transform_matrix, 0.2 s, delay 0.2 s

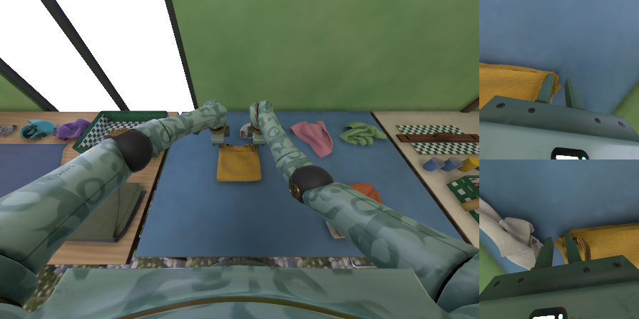R 625 -76 818, 23 0 -97, -97 0 -23, 24. L 630 87 815, 23 1 -97, 97 2 23, 24. Base. Head 0 54. Camera 137 0 1370, 58 0 -81, 0 -100 0
right matrix: 0.004 -0.974 0.227 0.625 -1.000 -0.004 -0.001 -0.076 0.002 -0.227 -0.974 0.818; gripper: 0.024
left matrix: -0.019 0.972 0.232 0.630 1.000 0.017 0.010 0.087 0.005 0.233 -0.973 0.815; gripper: 0.024
base: 0.000 0.000 0.000
head: 0.001 0.949

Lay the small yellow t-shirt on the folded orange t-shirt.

right matrix: 0.004 -0.958 0.288 0.634 -1.000 -0.005 -0.001 -0.075 0.002 -0.288 -0.958 0.837
left matrix: -0.019 0.957 0.291 0.640 1.000 0.017 0.010 0.085 0.004 0.291 -0.957 0.835
